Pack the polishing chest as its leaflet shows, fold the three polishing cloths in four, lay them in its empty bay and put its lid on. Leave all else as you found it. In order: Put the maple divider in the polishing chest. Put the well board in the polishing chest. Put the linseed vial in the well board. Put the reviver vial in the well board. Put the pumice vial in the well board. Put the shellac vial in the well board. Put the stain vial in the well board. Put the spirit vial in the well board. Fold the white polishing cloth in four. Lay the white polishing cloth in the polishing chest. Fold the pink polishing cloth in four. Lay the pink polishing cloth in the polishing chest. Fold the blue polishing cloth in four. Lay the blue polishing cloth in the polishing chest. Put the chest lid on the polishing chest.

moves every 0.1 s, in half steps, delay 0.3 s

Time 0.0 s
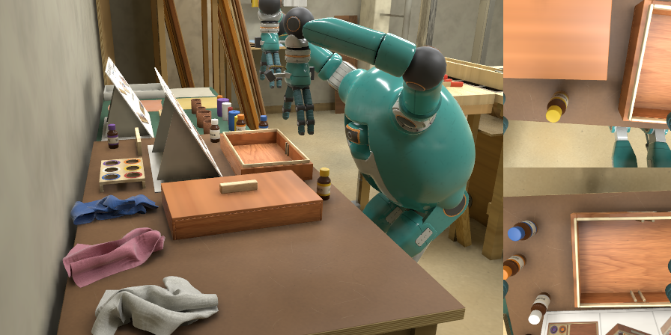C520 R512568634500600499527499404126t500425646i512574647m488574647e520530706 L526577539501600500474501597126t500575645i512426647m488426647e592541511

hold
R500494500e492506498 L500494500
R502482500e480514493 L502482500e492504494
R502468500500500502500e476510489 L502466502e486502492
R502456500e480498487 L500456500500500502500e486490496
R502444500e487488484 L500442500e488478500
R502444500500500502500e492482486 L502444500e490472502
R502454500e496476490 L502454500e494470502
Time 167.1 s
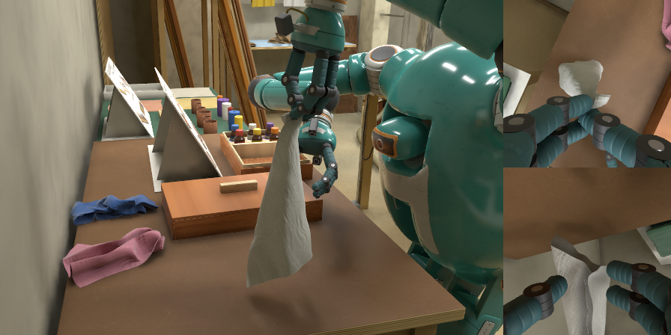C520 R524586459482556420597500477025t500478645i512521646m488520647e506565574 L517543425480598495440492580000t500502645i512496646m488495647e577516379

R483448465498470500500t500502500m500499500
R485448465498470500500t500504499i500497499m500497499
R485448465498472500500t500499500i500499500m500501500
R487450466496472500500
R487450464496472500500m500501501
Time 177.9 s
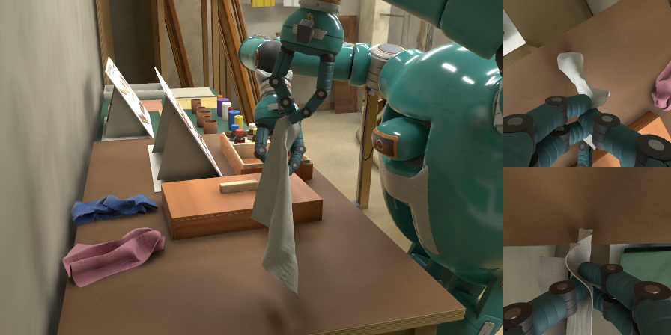C520 R512576450506579438598507519000t500494646i512501646m488502647e503537561 L514544422480598494406482528000t500502645i512495646m488497646e577515379

R487486516514504504500 L498512498504476500500
R487488516514502506500 L496516498504476502500
R487488516514502506500 L496516496506474502500
R488488514514502506500 L498516494506474502500
R488488512512502506500 L498516496504476500500
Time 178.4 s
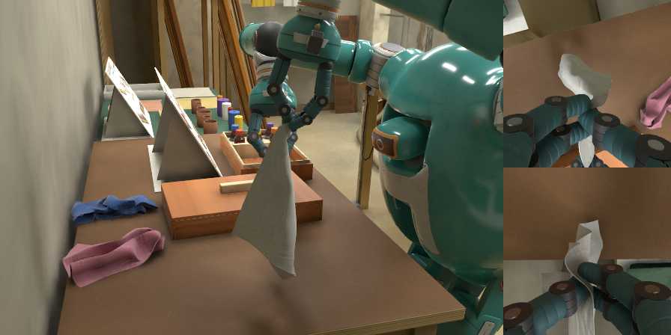C520 R508572455499586450598511518000t500494646i512501646m488502647e504530559 L513547422480598494402480502000t500502645i512495646m488497646e578516378

R488486512512502506500 L496516496504476500500
R488486514514502504500 L496516498506476502500
R488486512514502504500 L496516496506476502500
R490486510512504504500 L498514494504478500500
R490484508510504506500 L498512494504478500500
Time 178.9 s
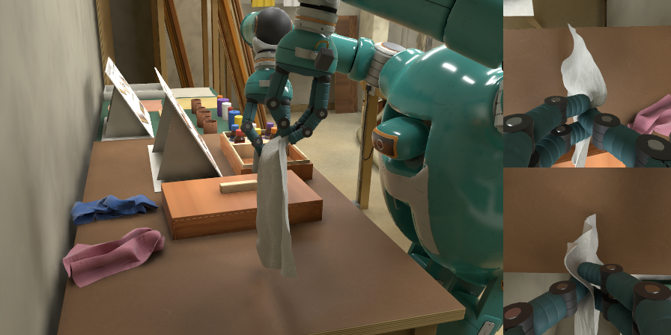C520 R504568459494592460597514518000t500494646i512501646m488503647e506525557 L512552421480598495405479478000t500502645i512494646m488498646e579517377

R490484508512502506500 L498512496504478502500
R490484508512502504500 L498510494502480502500
R490482506510502504500 L498508492502480500500
R490482506510502504500 L498508492502482500500
R492482506510502504500 L498506494502482500500
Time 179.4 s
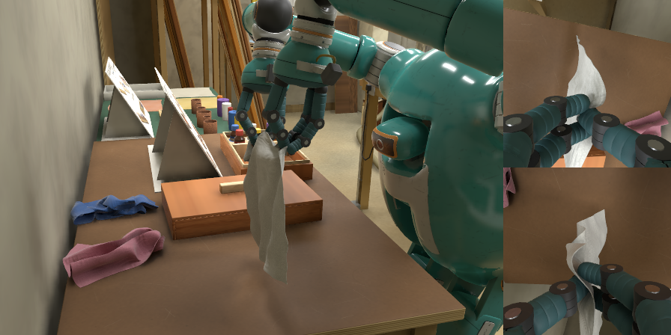C520 R502565461489595470597517518000t500494646i512501646m488503648e507520553 L512555420480598495411479460000t500501645i512494647m488498646e579518377

R492482506508502504500 L498504492502482500500
R492480506508502504500 L498504492502484500500
R492482504508502502500 L500504492502486500500
R492484504506502502500 L500502492502488500500
R494490506504502502500e506486498
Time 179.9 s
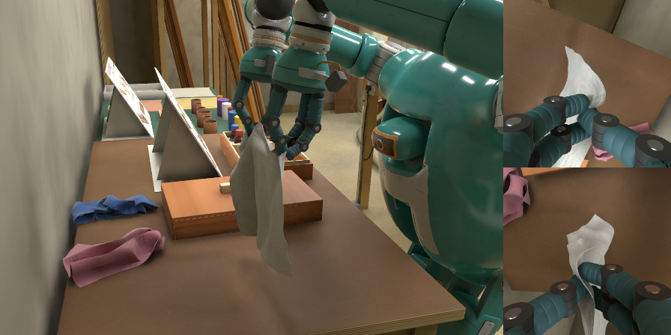C520 R500559461485596478596520518000t500495646i512501646m488503648e509516548 L511557420480598495419480445000t500501645i512494647m488498646e579519376

R496496506
hold
hold
hold
R496500506
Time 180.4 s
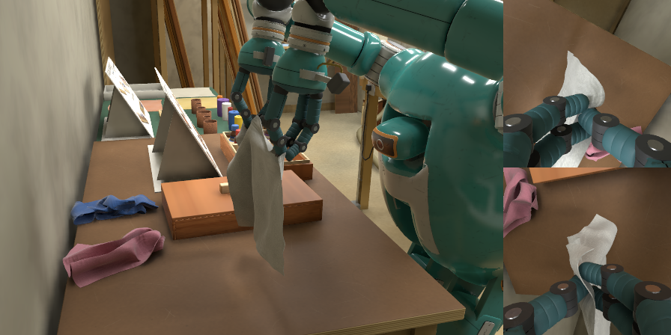C520 R499557461483597481596520518000t500495646i512501646m488503648e510513546 L511557420479598496422481440000t500501645i512493647m488498646e579519376

hold
hold
R500506506 L506508494498498498500
R504514508502498498500i500480489 L510516494498496496500
R508522508504496496500 L514524496498496494500
